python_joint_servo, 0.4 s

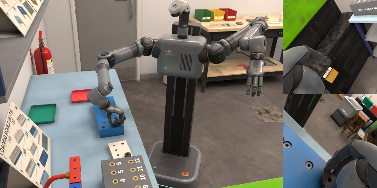R joints 61 58 -59 75 118 -94 -102, 561 -254 76, 1 0 -100, -64 77 0, 26, tips 16 24 124, 25 67 126, 6 67 125, -13 40 67. L joints 62 142 -51 138 112 -49 28, 424 405 330, -1 0 -100, -100 -7 1, 96, tips 17 13 122, 29 -106 123, 6 -107 125, -18 -107 121. Torso joints 641. Base. Camera 1756 254 928, -85 -26 -46, -29 96 1
right.servo_j([1.068, 1.012, -1.026, 1.312, 2.053, -1.643, -1.774])
right.gripper.move(0.026)
right.move_thumb(0.016, 0.024, 0.124)
right.move_index(0.025, 0.067, 0.126)
right.move_middle(0.006, 0.067, 0.125)
right.move_ring(-0.013, 0.040, 0.067)
left.servo_j([1.078, 2.481, -0.889, 2.406, 1.952, -0.863, 0.487])
left.gripper.move(0.096)
left.move_thumb(0.017, 0.013, 0.122)
left.move_index(0.029, -0.106, 0.123)
left.move_middle(0.006, -0.107, 0.125)
left.move_ring(-0.018, -0.107, 0.121)
torso.move(0.641)
base.move(0.000, 0.000, 0.000)

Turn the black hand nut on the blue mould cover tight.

right.servo_j([1.021, 1.077, -0.997, 1.388, 2.073, -1.520, -1.610])
right.gripper.move(0.010)
right.move_thumb(0.018, 0.035, 0.122)
right.move_index(0.025, 0.061, 0.124)
right.move_middle(0.006, 0.062, 0.123)
right.move_ring(-0.013, 0.040, 0.064)
left.servo_j([1.079, 2.482, -0.887, 2.408, 1.952, -0.864, 0.488])
